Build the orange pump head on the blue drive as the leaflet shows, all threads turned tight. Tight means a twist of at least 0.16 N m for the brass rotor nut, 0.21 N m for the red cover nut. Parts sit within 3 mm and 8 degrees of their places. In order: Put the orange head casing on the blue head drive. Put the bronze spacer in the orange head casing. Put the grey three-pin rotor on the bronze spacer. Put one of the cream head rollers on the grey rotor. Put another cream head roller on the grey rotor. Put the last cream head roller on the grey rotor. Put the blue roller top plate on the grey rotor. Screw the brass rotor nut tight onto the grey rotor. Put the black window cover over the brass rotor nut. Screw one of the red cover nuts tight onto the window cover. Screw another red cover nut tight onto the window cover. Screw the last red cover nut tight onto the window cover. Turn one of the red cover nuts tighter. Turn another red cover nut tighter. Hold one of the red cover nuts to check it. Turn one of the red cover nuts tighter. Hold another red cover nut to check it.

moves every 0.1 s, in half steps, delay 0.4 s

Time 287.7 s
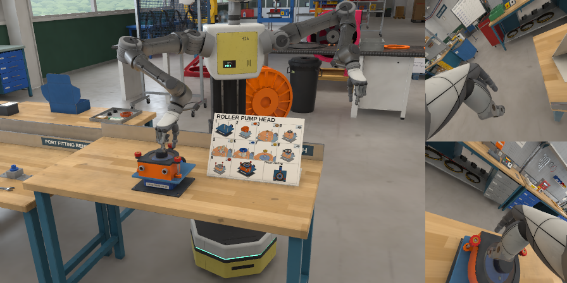C520 R455645621500600500442500418025t514522634i516580635m507547580r489544571e407553688 L665619694499600500482500598024t514477634i516421635m507453580r489456572e678525796

R500534503
R496518502
R499504502
hold
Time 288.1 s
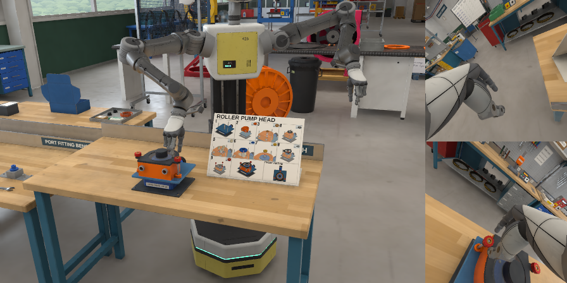C520 R462650618499600500464500407025t514522634i516580635m507547580r489544571e409555686 L666619694499600500482500598024t514477634i516421635m507453580r489456572e678525796

Rt500501500i500498500
Rt501505500i500494500
Rt501508500i500491500
Rt501510500i500490500
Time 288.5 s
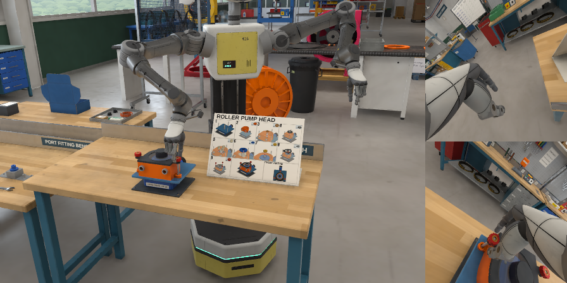C520 R462655618500600500467500406025t514522634i516580635m507547580r489544571e410558686 L665619694499600500482500598024t514477634i516421635m507453580r489456572e678525796

Rt502510500i501489500
Ri500498499
Rt501510497i502487496m500500499r500500499
Rt502522492i504474490m500500497r500500497
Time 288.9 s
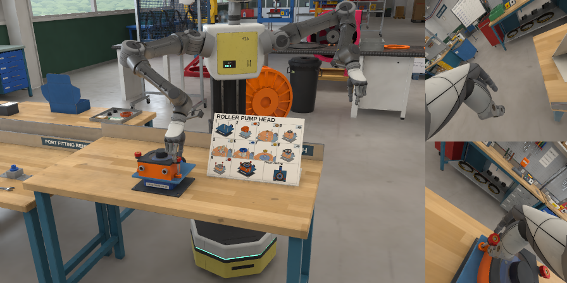C520 R462655618500600500467500406018t515526634i516575636m507547580r489544571e410558686 L666619694499600500482500598024t514477634i516421635m507453580r489456572e678525796

Rt503531487i506466485
Rt503531487m500500497r500500497
Rt503532487i506466485m500500497r500500497
Rt503532487m500500497r500500497
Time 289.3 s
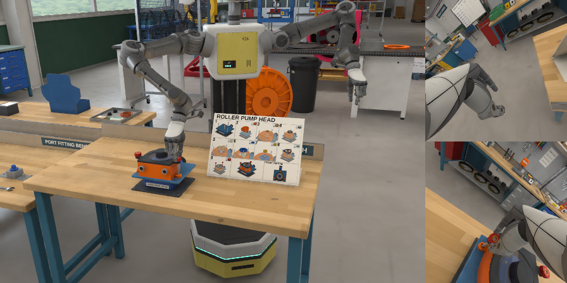C520 R462655618500600500467500406012t515531635i516572636m507547580r489544571e410558686 L666619694499600500482500598024t514477634i516421635m507453580r489456572e678525796

Rt503532487m500500497r500500497
Rt503532487m500500497r500501497
Rt503532487m500500497r500501497
Rt503532487m500500497r500501497
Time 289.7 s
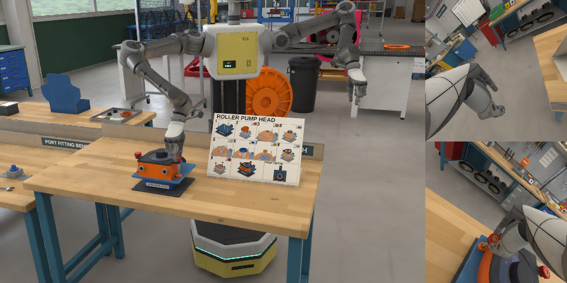C520 R462655618500600500467500406010t516532634i517570635m507547576r489544567e410558686 L665619694499600500482500598024t514477634i516421635m507453580r489456572e678525796

Rt503532487m500500497r500501498
Rt504532487m500501497r500501499
Rt504532487r500501499
Rt504532487m500501499
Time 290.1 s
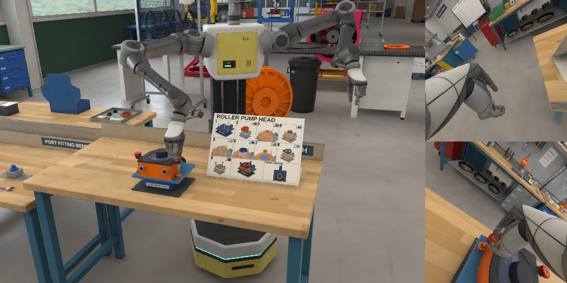C520 R462655618500600500467500406010t516532634i518570635m507547572r489545563e410558686 L665619694499600500482500598024t514477634i516421635m507453580r489456572e678525796

Rt504532487
Rt504532487
Rt504532487
R500498503500502500500t504532487
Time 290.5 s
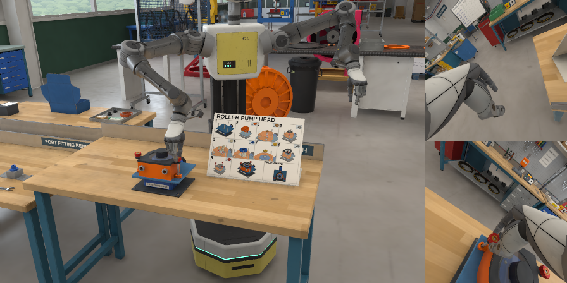C520 R462655618500600500467500406011t516532634i518570635m507548568r489546561e410558686 L665619694500600500482500598024t514477634i516421635m507453580r489456572e678525796

R499498502500532500500t504532487
R499498502500574500500t504532487
R500498503500598500500t505532487
R502498501500604503500t505532487
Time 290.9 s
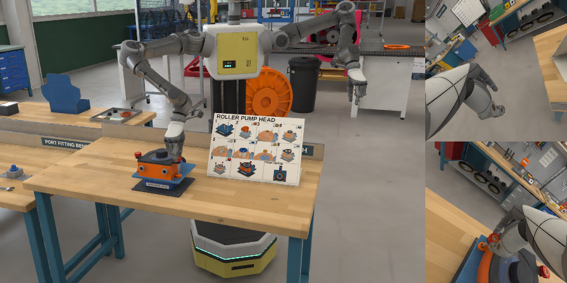C520 R462655618500600500467500406011t516532634i518570635m507549568r489546560e410558686 L665619694500600500482500598024t514477634i516421635m507453580r489456572e678525796

R502498501500606503500t505532487
R499498502502608501500t505532487
R499498502500606500500t505532487
R499498502500606500500t505533487
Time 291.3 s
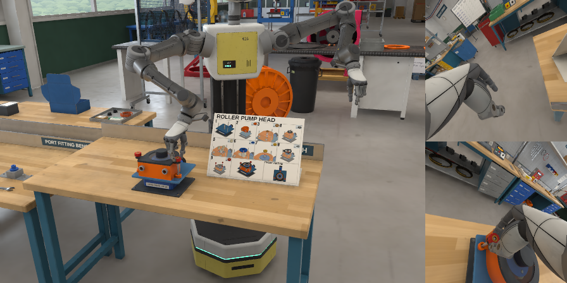C520 R462655618501600500422501438011t515532634i519570635m507549568r489546560e417562680 L666619694500600500482500598024t514477634i516421635m507453580r489456572e678525796

R499498502502606501500
R499498502502606501500e570524480
R499498502500606500500
R499498502499604502500
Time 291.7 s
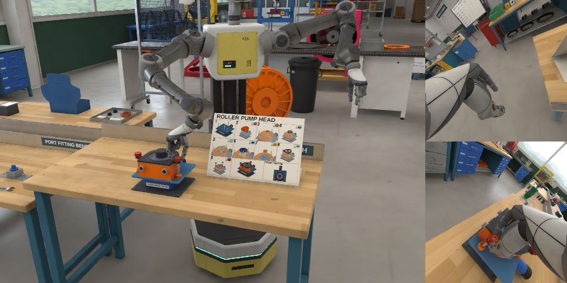C520 R462655618501600500401501513011t515532634i519570636m507549568r489546560e431571673 L666619694499600500482500598024t514477634i516421635m507453580r489456572e678525796

R498498503500574500500
R499498504
R504498505500506500500
hold
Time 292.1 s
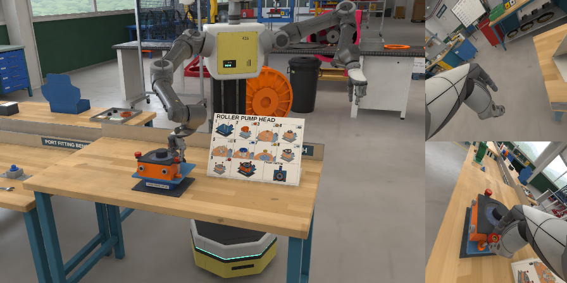C520 R462655618500600500440500580011t515532634i519570636m507549568r489546560e444577670 L666619694499600500482500598024t514477634i516421635m507453580r489456572e678525796

hold
hold
R504496505498538499500t508533486i503468486
R505496506498570499500
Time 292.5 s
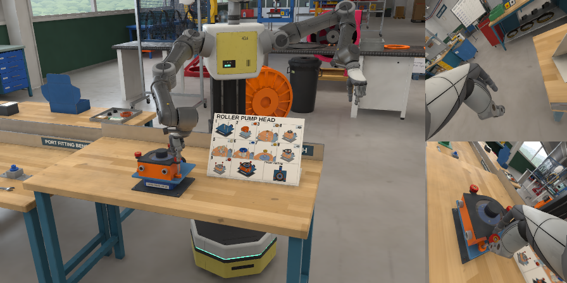C520 R461655618499600500461499592010t515532634i520568635m507549568r489546560e447579669 L665618694500600500482500598024t514477634i516421635m507453580r489456572e678525796

R508498506500550497500
R511496506500518497500
Rt508533486i504470486
Rt508533486i504470487
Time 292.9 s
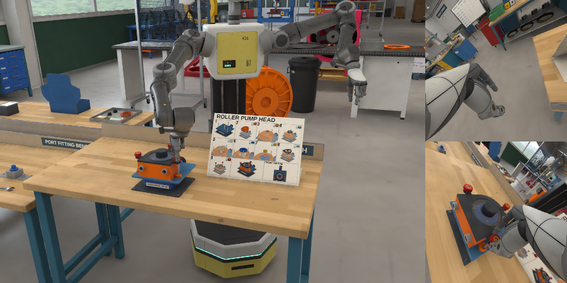C520 R461655618499600500479500598010t516532634i519568635m507549568r489546560e448580669 L665619694500600500482500598024t514477634i516421635m507453580r489456572e678525796

Rt508534486
Rt509533486
R502496504500500500500t509533486
Rt509533486
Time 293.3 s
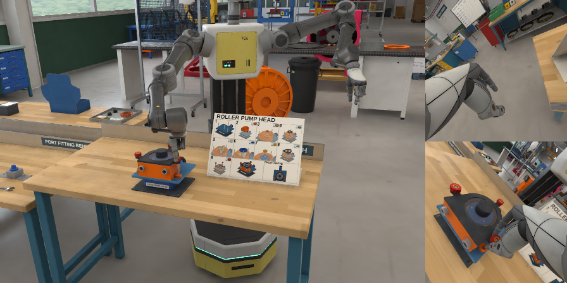C520 R460655618499600500494500600010t516532634i519567635m507549568r489546560e448581670 L665618694500600500482500598024t514477634i516421635m507453580r489456572e678525796

Rt509533486
Rt509533486
R499498504500500500500t509533486
Rt509533486
Rt509533486
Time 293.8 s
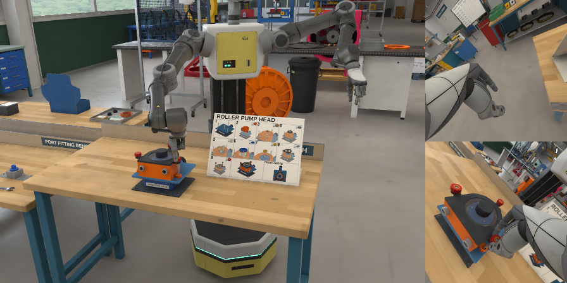C520 R460655618499600500493500600010t516532634i518568635m507549568r489546560e448581670 L665619694500600500482500598024t514477634i516421635m507453580r489456572e678525796

Rt508527488i504476489
Rt507524489
Rt507524489
R515494506498500499500t506520491i504481491
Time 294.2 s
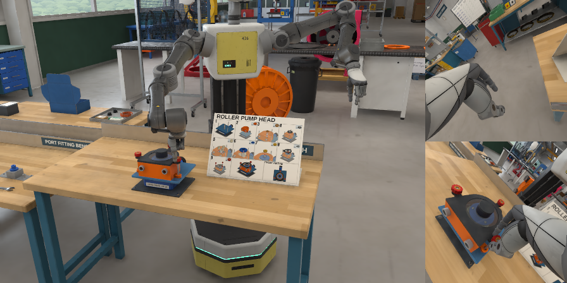C520 R459656618498600500494499600002t516537633i518563634m507549568r489546560e448581670 L665619694500600500482500598024t514477634i516421635m507453580r489456572e678525796

R518494506500520497500t502509497i501492497
R525494506501542496500t500499500i498503501
R524494511500554497500t500497500i497513505
R526494509498554496500t499496500i497515505
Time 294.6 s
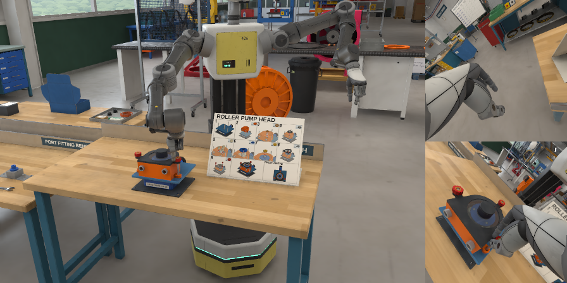C520 R458656618498600500495499600000t517540632i518561634m507549568r489546560e448581670 L665618694500600500482500598024t514477634i516421635m507453580r489456572e678525796

R526492509500536497500t500498500i498517506
R525492506498514499500t500498500i497521507
Rt499494500i496531508m500499502r500499502
Rt498489501i495542508m500499506r500499506
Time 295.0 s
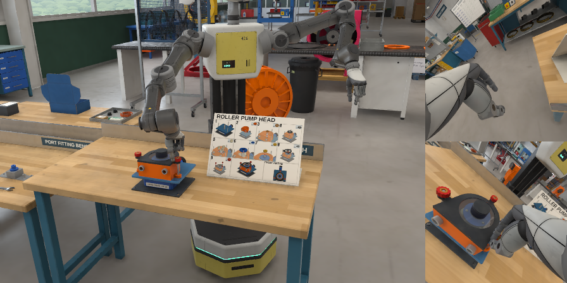C520 R458656617499600501523500597000t517538632i521548628m507549568r489546560e446583671 L664618693500600500482500598024t514477634i516421635m507453580r489456572e678525795

Rt498487502i494551508m500500506r500498508
Ri493556506m500500507r500498507
Ri492558505m500500506r500499505
R524492511i492559505m500499505
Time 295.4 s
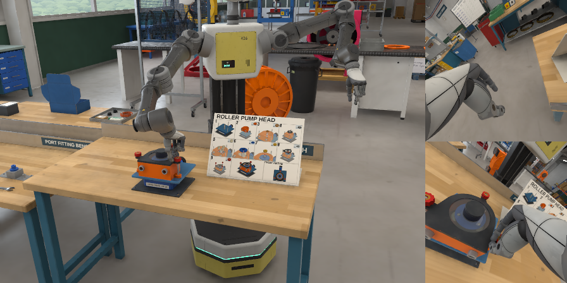C520 R458656618499600500540500592000t516533632i521547627m507548568r489546561e443584672 L664618694500600500482500598024t514477634i516421635m507453580r489456572e678525796

R516492509i490561504
R507490508i489560503r500500501
R501488508
R496484505i497512498
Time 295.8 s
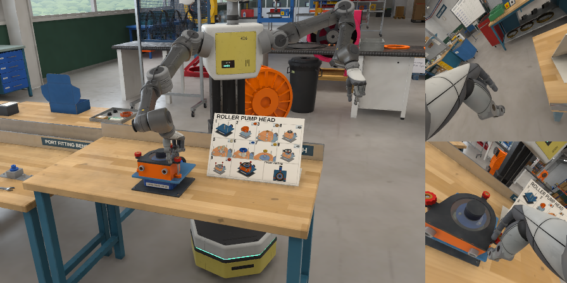C520 R458656617499600500540500592012t514521634i520551628m507547577r489543570e443584672 L664618693500600500482500598024t514477634i516421635m507453580r489456572e678525796

R490474503i503477502
R492464501i504474502
R493454502i503483500
R495462504i502493500
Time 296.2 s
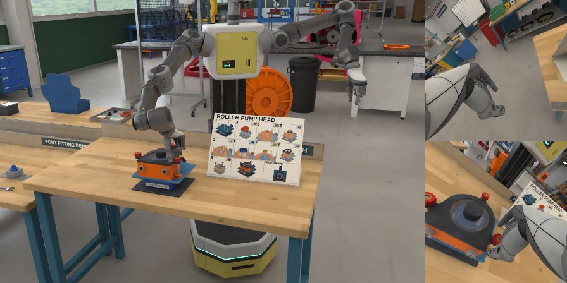C520 R458654617500600500538500592041t514521634i512609634m507547580r489544571e443583672 L666619695499600500482500598024t514477634i516421635m507453580r489456572e678525796

hold
hold
R502498504
hold
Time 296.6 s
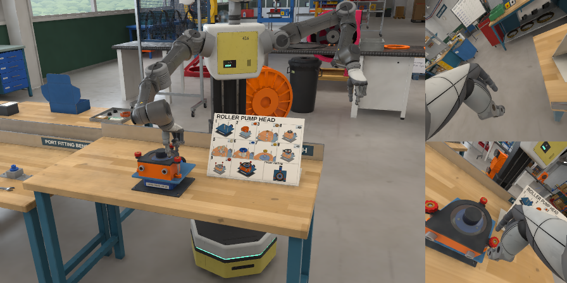C520 R457647617500600500539500592028t514520634i515583635m507547580r489544571e438580673 L665619694499600500482500598024t514477634i516421635m507453580r489456572e678525796

hold
R496496509500484500500t500499500i500499500
R495494516500468500500
R496494519500464500500t500506499i500493499m500500499r500500499
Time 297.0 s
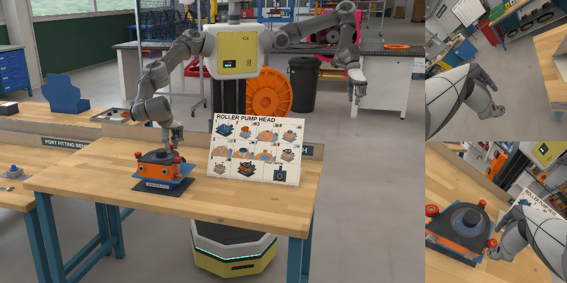C520 R457645617500600500539500592027t514521634i516581635m507547580r489544571e438579673 L666619694499600500482500598024t514477634i516421635m507453580r489456572e678525796

R498494519500464500500t500501500i500499500m500500501r500499500
R497496520500464500500t500503500i500497500m500500501r500499500e496484495
R496496519500464500500t500499500i500503500r500500501e495472494
R496496519501462498500t500499500i500502500e495470496
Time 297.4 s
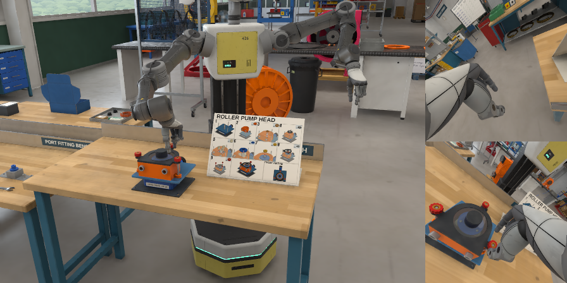C520 R456644619500600500527500596027t514520634i516580635m507547580r489544571e437578673 L665619694499600500482500598024t514477634i516421635m507453580r489456572e678525796

R496498519501464498500e498468493
R496498519500464500500e498468493
R496498519500464500500e496470495
R496498519500464500500e498470496
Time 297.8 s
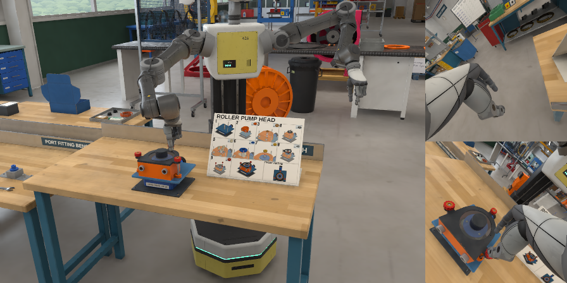C520 R456644622500600500499500600023t514523634i516578635m507547580r489543571e434574673 L666619694499600500482500598024t514477634i516421635m507453580r489456572e678525796

R496498519500464500500
R497498518500464500500
R496498519502464501500
R496498519502464501500
